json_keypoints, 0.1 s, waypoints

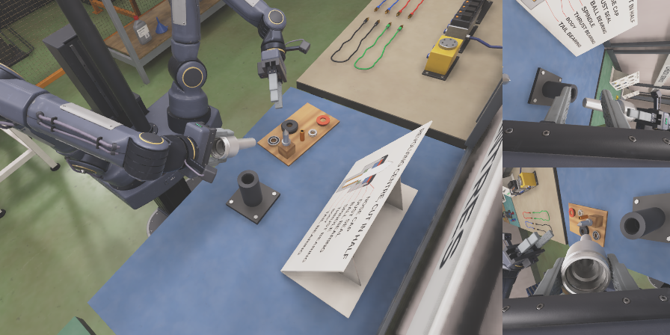R 440 -25 273, 1 76 -64, 0 -64 -76, 58. L 446 183 253, 53 -72 -45, 14 -45 88, 42. Base. Camera 850 -328 832, -45 41 -79, 79 60 -14
{"right": {"points": [438.8, -116.9, 350.6, 440.3, -0.2, 303.0, 439.9, -50.1, 243.6]}, "left": {"points": [382.2, 269.5, 307.5, 449.8, 169.2, 280.4, 441.3, 197.4, 225.8]}, "base": [0.0, 0.0, 0.000]}

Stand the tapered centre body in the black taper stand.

{"right": {"points": [445.1, -89.7, 368.9, 446.3, 9.2, 293.5, 445.8, -43.1, 253.5]}, "left": {"points": [397.9, 279.2, 313.7, 453.5, 181.9, 260.7, 443.6, 221.5, 214.0]}, "base": [0.7, -0.7, 0.001]}
